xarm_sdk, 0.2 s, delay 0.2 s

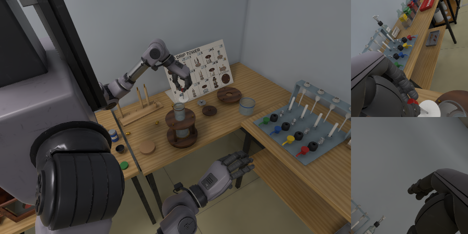R 399 -185 339, 87 -8 -49, 50 20 84, 96, tips 15 -12 123, 26 105 124, 5 106 125, -16 106 122, -40 102 103. L 481 305 328, 0 1 -100, -70 71 1, 5, tips 15 -37 124, 21 -57 125, 5 -57 125, -12 -43 56, -28 -40 51. Base. Camera 116 -435 925, 28 67 -69, 88 -47 -10
right.set_servo_cartesian([399.4, -185.0, 339.1, 120.4, 12.3, 92.0])
right.set_gripper_position(850)
right.move_thumb(15.0, -12.1, 123.1)
right.move_index(25.9, 105.4, 124.4)
right.move_middle(5.0, 106.3, 125.3)
right.move_ring(-16.1, 106.2, 121.7)
right.move_little(-39.7, 102.0, 103.2)
left.set_servo_cartesian([480.9, 305.2, 328.1, 179.7, 0.4, -135.4])
left.set_gripper_position(49)
left.move_thumb(15.3, -36.6, 124.3)
left.move_index(21.3, -57.1, 125.5)
left.move_middle(5.0, -57.2, 124.6)
left.move_ring(-11.8, -42.8, 55.9)
left.move_little(-27.8, -40.3, 51.2)
base.move(0.0, 0.0, 0.0)

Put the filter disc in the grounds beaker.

right.set_servo_cartesian([399.5, -184.8, 339.1, 120.4, 12.2, 91.9])
left.set_servo_cartesian([449.2, 295.0, 327.4, 180.1, -0.1, -139.9])
left.set_gripper_position(0)
left.move_thumb(16.3, -47.1, 121.1)
left.move_index(21.3, -51.2, 123.6)
left.move_middle(5.0, -52.2, 122.1)
left.move_ring(-11.5, -42.0, 56.4)
left.move_little(-27.4, -39.7, 51.8)
base.move(-0.2, 0.0, 0.0)
